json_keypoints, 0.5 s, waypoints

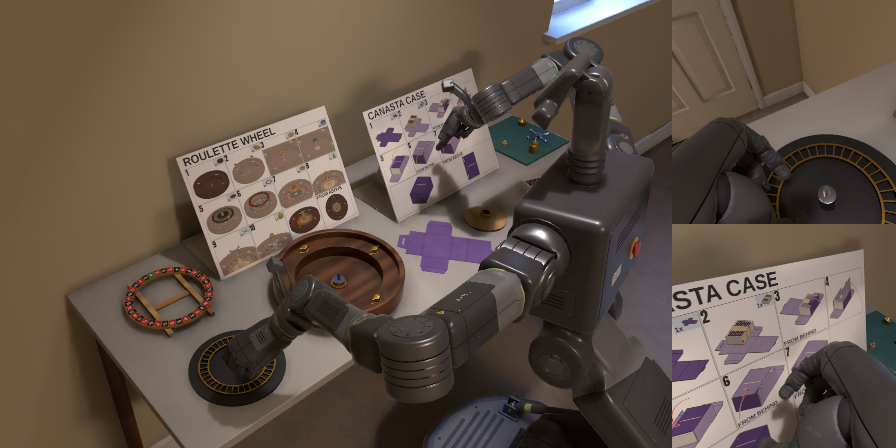R 457 -236 983, 42 20 -88, 42 -91 0, 24, tips 16 19 125, 15 74 126, 6 43 74, -10 40 66, -22 39 60. L 449 514 846, 40 -13 -91, -30 -95 0, 21, tips 15 -20 124, 16 -68 125, 7 -43 74, -10 -41 66, -22 -39 60. Base. Camera -211 1104 1824, 48 -64 -60, -80 -60 1
{"right": {"points": [406.8, -259.3, 1089.4, 448.2, -215.4, 983.3, 466.7, -255.8, 983.1], "thumb": [15.6, 19.4, 124.5], "index": [15.4, 74.3, 125.8], "middle": [5.8, 43.4, 74.3], "ring": [-9.6, 40.4, 66.0], "little": [-21.5, 38.7, 59.9]}, "left": {"points": [400.8, 529.5, 954.3, 442.8, 494.2, 845.6, 455.2, 533.1, 845.4], "thumb": [15.3, -20.0, 123.9], "index": [15.6, -68.4, 125.0], "middle": [6.6, -43.4, 73.8], "ring": [-9.7, -40.6, 65.6], "little": [-21.7, -38.9, 59.6]}, "base": [0.0, 0.0, 0.000]}

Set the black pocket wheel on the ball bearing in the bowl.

{"right": {"points": [406.6, -259.5, 1089.5, 447.7, -215.1, 983.5, 466.5, -255.2, 983.3], "thumb": [15.6, 19.3, 124.5], "index": [15.3, 74.2, 125.7], "middle": [6.2, 43.5, 74.0], "ring": [-9.6, 39.6, 66.0], "little": [-21.2, 38.7, 59.4]}, "left": {"points": [416.8, 523.2, 941.9, 458.6, 487.6, 833.2, 471.4, 527.4, 833.1], "thumb": [15.3, -21.4, 124.1], "index": [15.3, -72.5, 125.6], "middle": [6.0, -43.3, 74.4], "ring": [-9.7, -39.8, 66.2], "little": [-21.5, -38.5, 59.8]}, "base": [-0.1, -0.2, 0.000]}
